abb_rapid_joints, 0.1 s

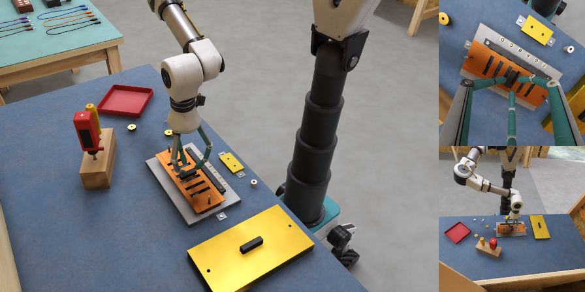R joints 79 29 -109 107 73 -70 -2, 504 -47 75, 0 0 -100, 10 100 0, 32, tips 0 -22 199, 19 11 200, -19 11 200. Torso joints 534. Base. Camera 884 592 808, -45 -59 -67, -79 61 0
MoveAbsJ [79.1,28.8,-108.9,107.0,72.8,-70.3,-1.6], vmax, fine, tool0;
g_MoveTo 31.6;
Set_thumb [0.0,-21.8,199.1];
Set_index [19.2,11.4,199.7];
Set_middle [-19.3,11.4,199.7];
Set_torso [533.9];
Set_base [0.0,0.0,0.0];

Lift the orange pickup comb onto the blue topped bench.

MoveAbsJ [77.7,28.1,-109.6,105.5,71.2,-69.3,-1.6], vmax, fine, tool0;
g_MoveTo 31.2;
Set_thumb [0.0,-21.5,199.1];
Set_index [18.8,11.2,199.6];
Set_middle [-19.0,11.4,199.6];
Set_base [0.1,-0.1,0.0];
